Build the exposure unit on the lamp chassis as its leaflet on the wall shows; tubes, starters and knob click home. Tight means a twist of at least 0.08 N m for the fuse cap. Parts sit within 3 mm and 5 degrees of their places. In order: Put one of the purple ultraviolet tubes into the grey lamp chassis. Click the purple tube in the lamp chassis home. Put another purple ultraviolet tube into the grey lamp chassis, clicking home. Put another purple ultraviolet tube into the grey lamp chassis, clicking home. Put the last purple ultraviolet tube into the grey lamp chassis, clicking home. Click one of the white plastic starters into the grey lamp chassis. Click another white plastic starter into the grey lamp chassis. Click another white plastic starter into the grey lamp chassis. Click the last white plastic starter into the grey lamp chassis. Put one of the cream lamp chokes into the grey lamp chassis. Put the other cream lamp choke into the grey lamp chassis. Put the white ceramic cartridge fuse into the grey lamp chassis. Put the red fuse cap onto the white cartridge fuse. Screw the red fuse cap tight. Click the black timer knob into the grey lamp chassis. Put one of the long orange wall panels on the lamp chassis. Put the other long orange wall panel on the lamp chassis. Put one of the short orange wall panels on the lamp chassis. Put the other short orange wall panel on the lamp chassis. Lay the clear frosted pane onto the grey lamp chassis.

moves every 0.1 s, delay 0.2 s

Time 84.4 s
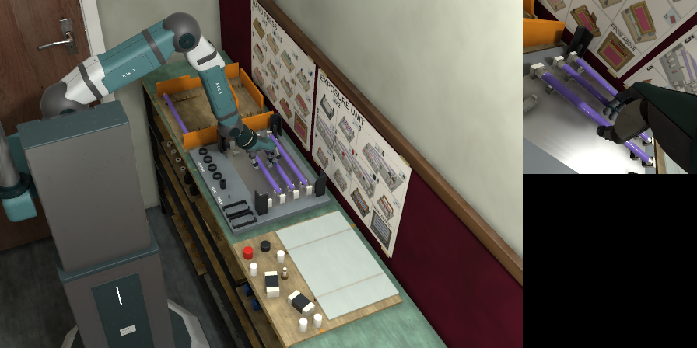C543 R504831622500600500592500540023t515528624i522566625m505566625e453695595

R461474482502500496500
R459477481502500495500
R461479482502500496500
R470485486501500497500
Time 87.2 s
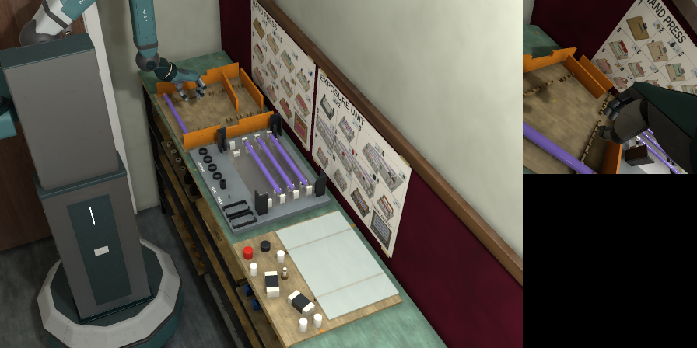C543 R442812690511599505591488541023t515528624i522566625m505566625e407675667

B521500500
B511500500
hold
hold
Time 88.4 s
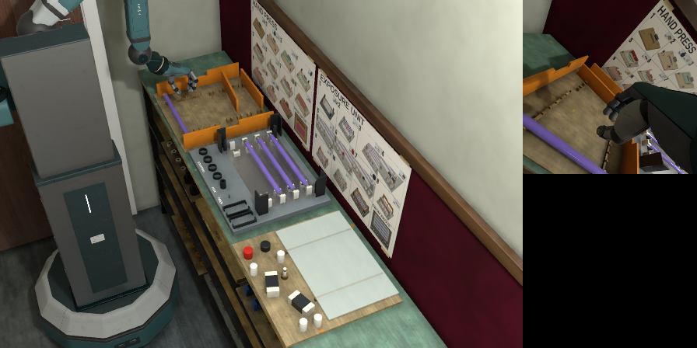C543 R434815700511599505591488541023t515528624i522566625m505566625e402677681

R483524493
R490519496
R495512499
R499506500
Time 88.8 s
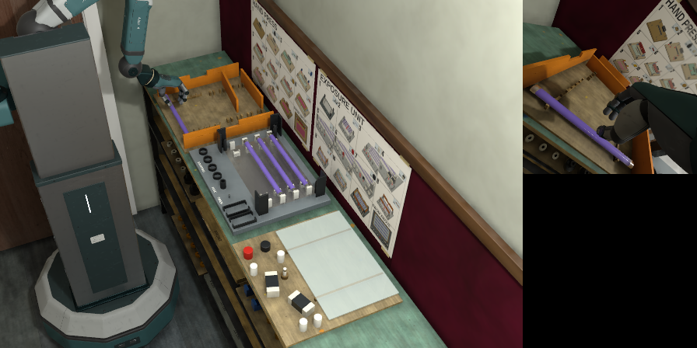C543 R426825696511599505591488541023t515528624i522566625m505566625e408688684

hold
hold
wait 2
R500504500
R501509500
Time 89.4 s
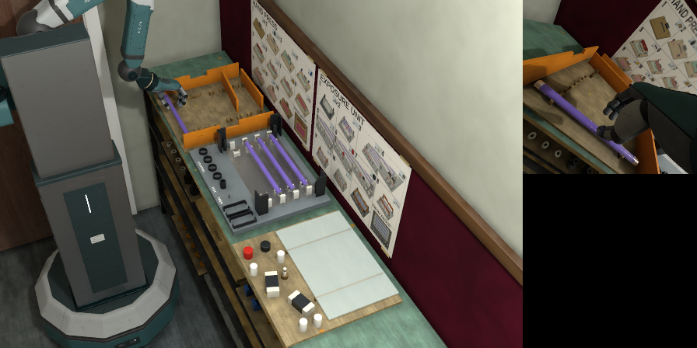C543 R426827696511599505590488541023t515528624i522566625m505566625e410692685

R502515501
R503519501
R503520501
R502518501
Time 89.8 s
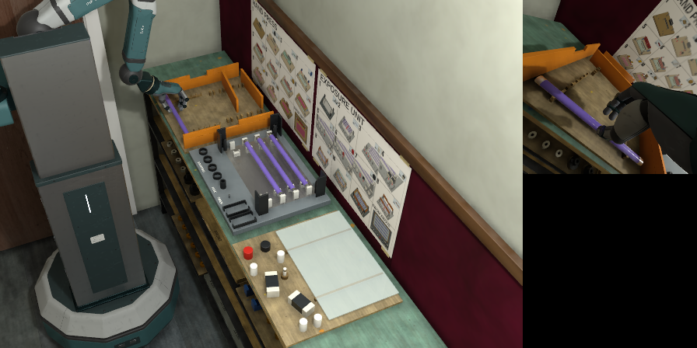C543 R426832696511599505590488541023t515528624i522566625m505566625e412695686

R501514500
R501508500
R500503500
R500501500
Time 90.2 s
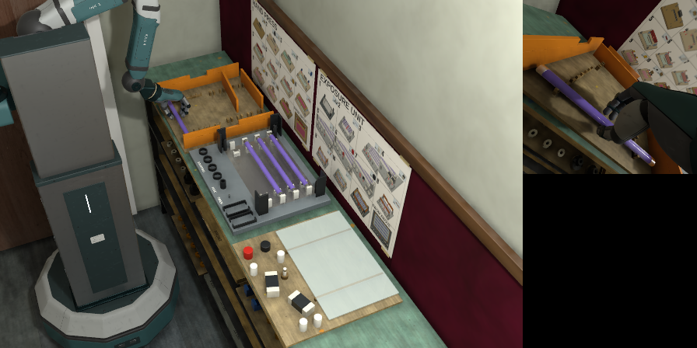C543 R427839697511599505591488541023t515528624i522566625m505566625e414703687

hold
Rt500505500i500497500m500496500
hold
Ri500496500m500495500
Rt500504500i500496500m500495500
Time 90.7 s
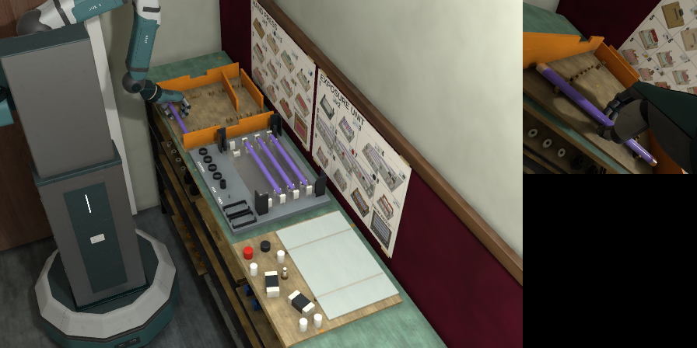C543 R427839697511599505591488541021t515529624i522565625m505565625e415704687

Rt500499500i500496500m500495500
Ri500496500m499500500
Rt500502499i499500500m500499499
Rt501509498i499499499m500498499
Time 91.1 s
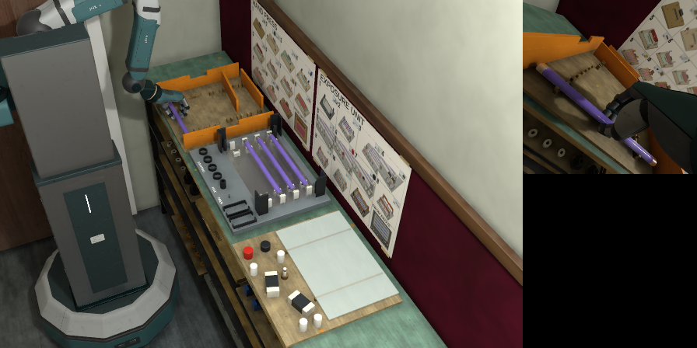C543 R427839697511599505591488541014t515531625i522560625m505560626e415704687

Rt501513497i499496498m500496499
Rt501514496i500493497m500495498
Ri500493498
hold
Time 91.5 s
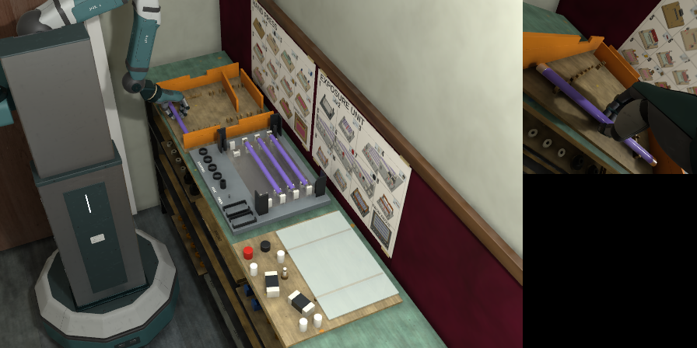C543 R427839697511599505591488541012t515533624i521560625m504560626e415704687

hold
R501495501
R503488502
R508480504500500501500
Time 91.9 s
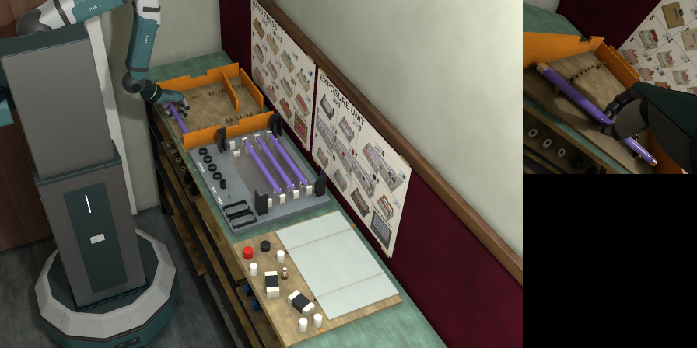C543 R427839697511599505591488541011t515533624i521559625m504560625e415704687

R514474507499500502500
R522470511499500503500
R529468514498500504500
R533468516498500504500
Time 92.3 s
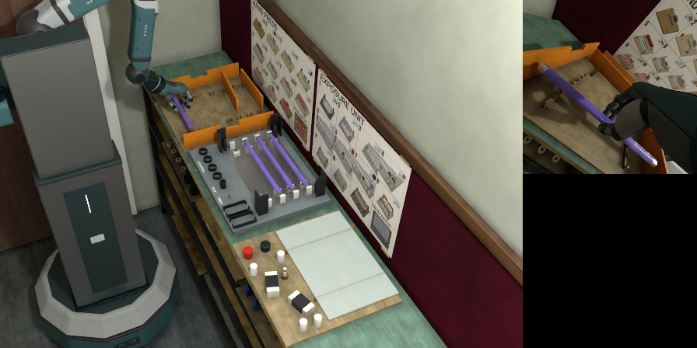C543 R431830699509599504591490541011t515533624i521559625m504560625e411695686

R533469517498499504500
R531471516498499504500
R528474514498500503500
R521481510499500502500
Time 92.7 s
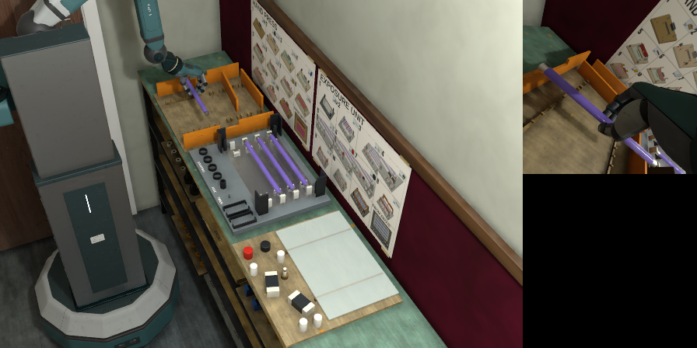C543 R445817706503600502591496542011t515533624i521559625m504560625e404680683

R514488507
R507494504500500501500
hold
hold
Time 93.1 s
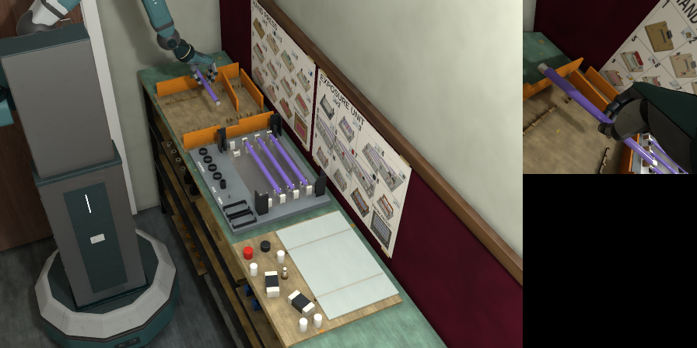C543 R453810710501600500591499542011t515533624i521559625m504560625e400675681

hold
hold
B498500500
B491500500
B481500500
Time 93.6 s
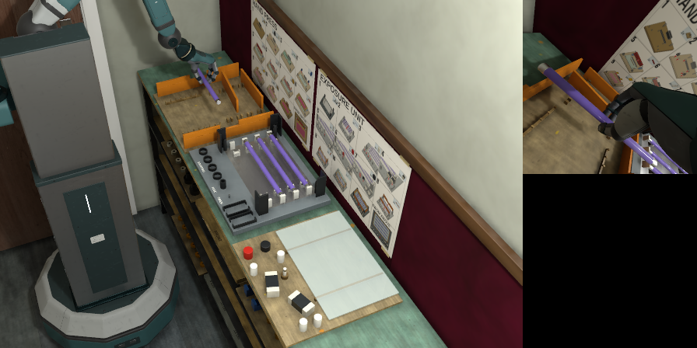C543 R453810710500600500591500542011t515533624i521559625m504560625e400675681

B471500500
B462500500
B453500499
B445500499
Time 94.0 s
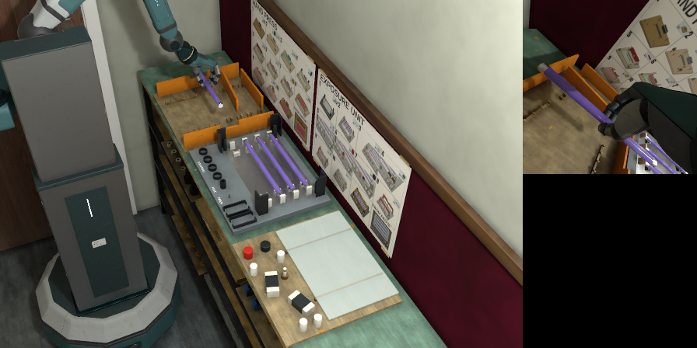C543 R456810703500600500591500542011t515533624i521559625m504560625e403675675

B439500499
Rt500511497m500494498 B435500500
B432500499
B430500499
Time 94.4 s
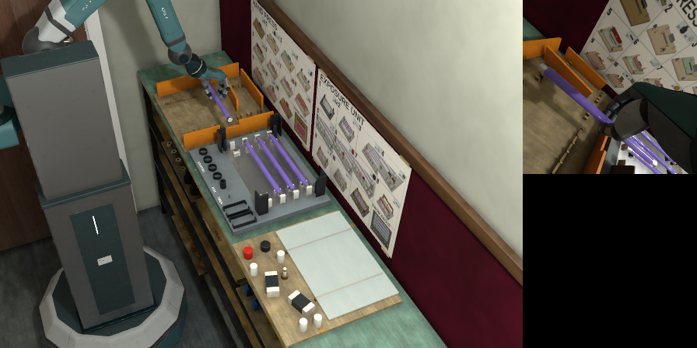C543 R465810683500600500591500542011t515533624i521559625m504560625e412675654

B429500499
B431500500
B434500500
B438500499
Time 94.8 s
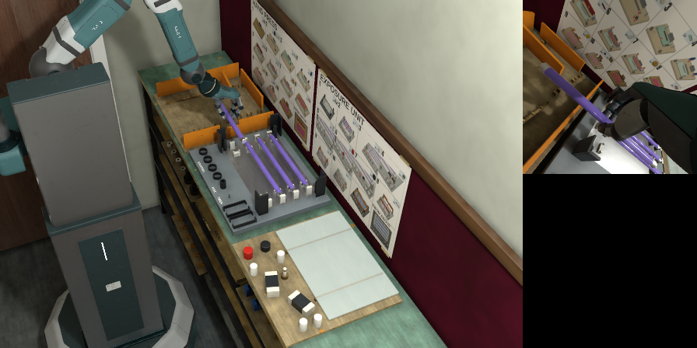C543 R477810656500600500591500541011t515533624i521559625m504559626e425675627

B443500499
B451500499
B459500500
B468500500
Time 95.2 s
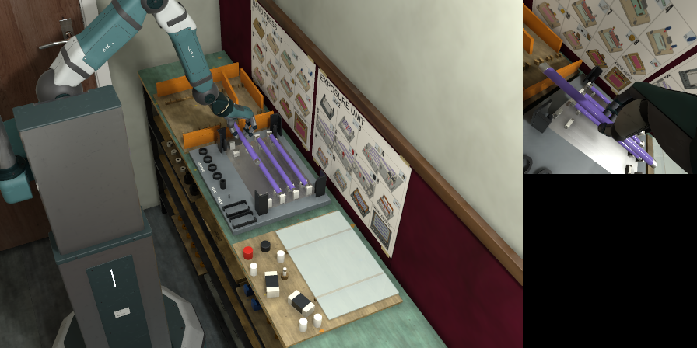C543 R488810631500600500591500541011t515533624i521559625m504559626e435675603

B478500500
B488500500
hold
hold
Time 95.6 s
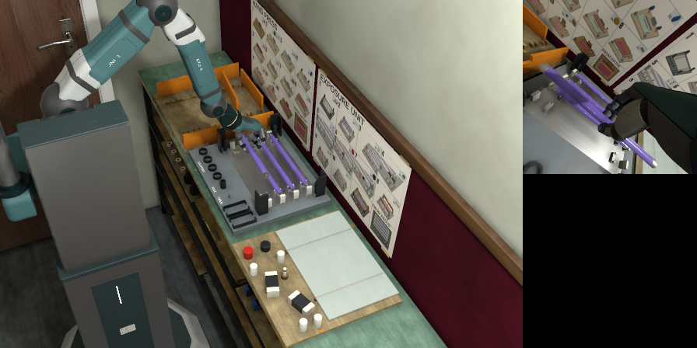C543 R494810618500600500591500541011t515533624i521559625m504559626e441675590

hold
hold
hold
hold
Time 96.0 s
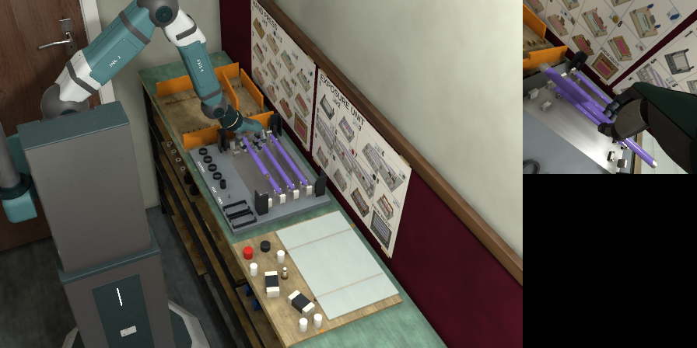C543 R494810618500600500591500541011t515533624i521559625m504559626e442675589

hold
R500506500
R500513500
R500524500
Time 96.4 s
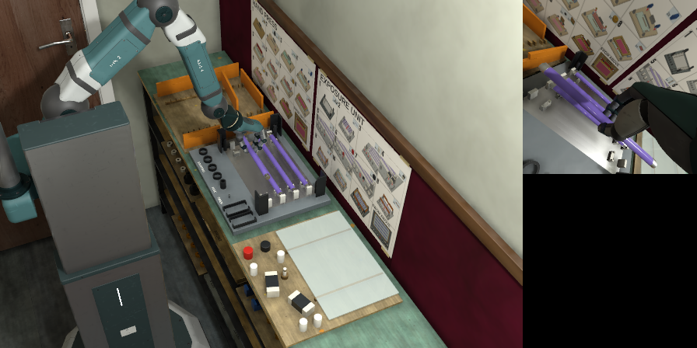C543 R495810618500600500591500541011t515533624i521559625m504559626e442675589

R499532501
R499533501500499500500
R499529500
R499521499
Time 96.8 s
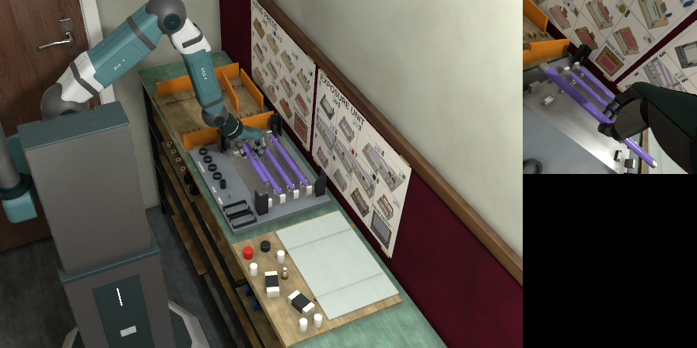C543 R494819618500600500591500541011t515533624i521559625m504559626e447682592

R500512500
R500505500500500500500
hold
hold
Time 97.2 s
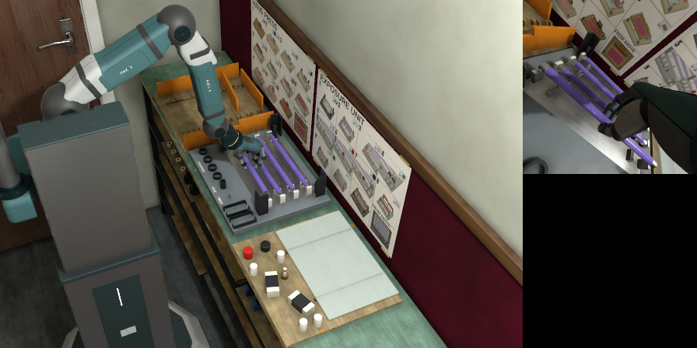C543 R494829618500600500591500542011t515533624i521559625m504559626e451690594

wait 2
R501501499
R501503499499499499500
R501504500
R500505501
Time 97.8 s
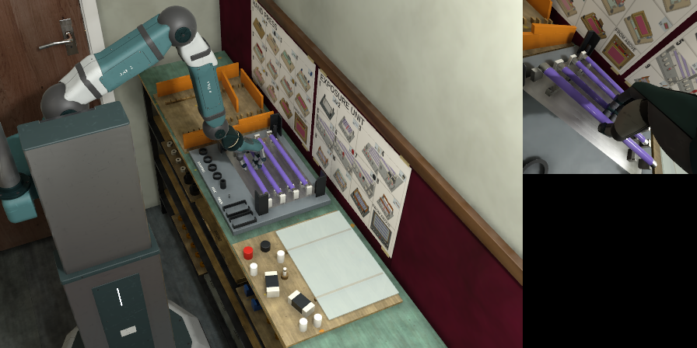C543 R494829617500600500591500542011t515533624i521559625m504559626e451691594

R499507500500500500500
R499509500
R500508500
R500506500
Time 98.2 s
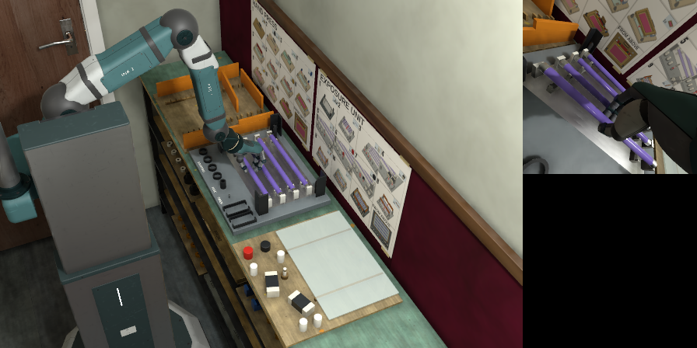C543 R494832618501600499590500543011t515533624i521559625m504559626e452693594

hold
R500501500
hold
hold
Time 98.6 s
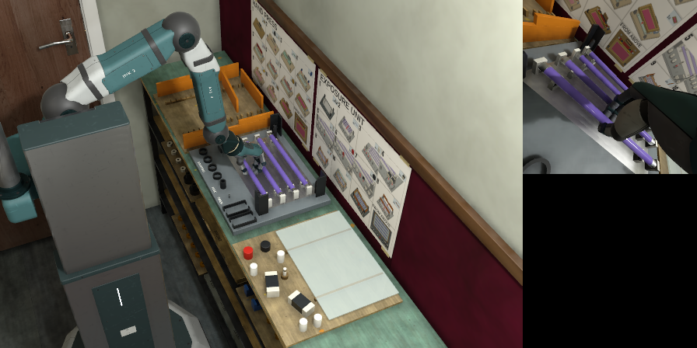C543 R494834618501600499590500543011t515533624i521559625m504559626e453695594

hold
Rt500506498i500497499m500497498
Rt501500500i500499500m500499500
Rt500498500i500502500m500502500
Rt500498500i500502500m500502500
Ri500502500m500502500
hold
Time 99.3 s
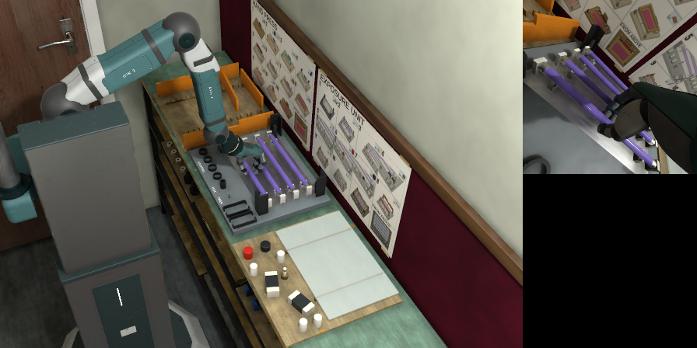C543 R494834618501600499590500543014t515531624i521560625m504560626e453695594

R500497500t500501500m500502500
R500494500
R500492500t500505500i500496500m501494500
R500492500t500505500m501494500
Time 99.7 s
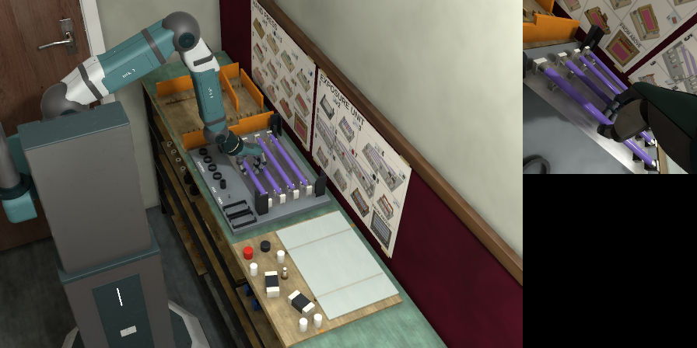C543 R494834618501600499590500543017t515530624i521562625m504562626e453695594

R500493500t500505500i500496500m500494500
R500495500t500505500i500495500m500494500
Rt500504500m500494500
R500500500t500505500i500495500
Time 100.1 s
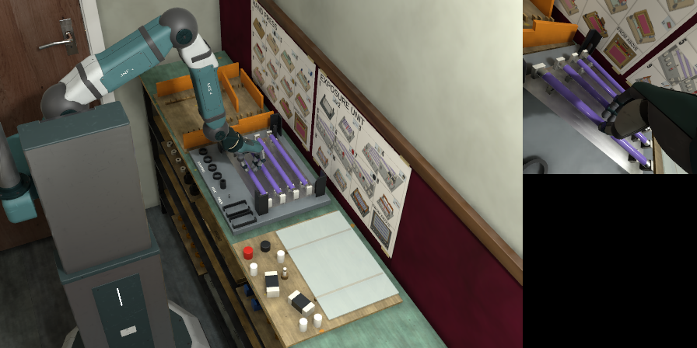C543 R494830618501600499590500543006t515536624i521558625m504556626e452692594

R500503500t500505500i500495500
R500506500t500501499i500499499m500499499
R499509499t500505498i499497498m500498499
R498512499
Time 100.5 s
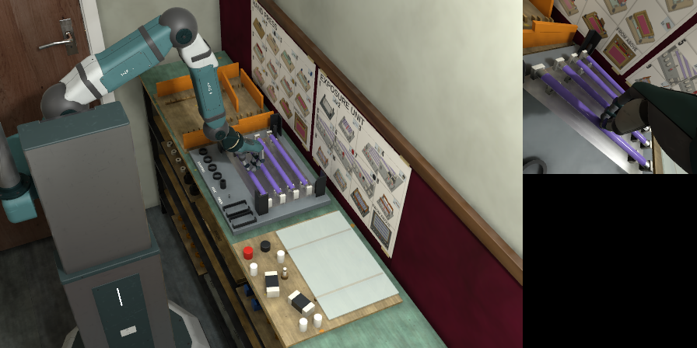C543 R495830618501600499590499543000t515540625i521552626m504551625e451692594

R498515499i500498499m500498500
R498517500
R498519500
hold
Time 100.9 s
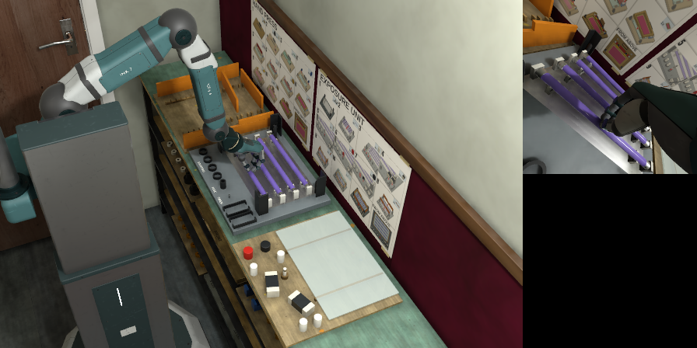C543 R495831618502600499590499543000t515540624i521551624m504551624e452693594

R498516500
R497510499
R497505499t501506498i500501500m500500501
R497501500t500500499i500506501m500505501
